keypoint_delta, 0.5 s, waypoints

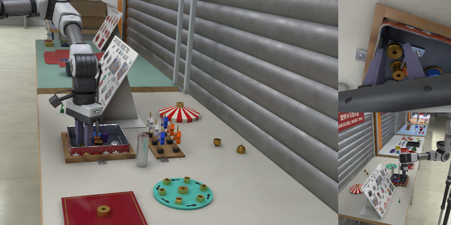R -214 463 1082, 0 100 0, -74 0 67, 29. Base. Camera 509, 2 31 95, 100 -7 0

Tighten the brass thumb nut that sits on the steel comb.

R500501500479500517522500479 B500500500
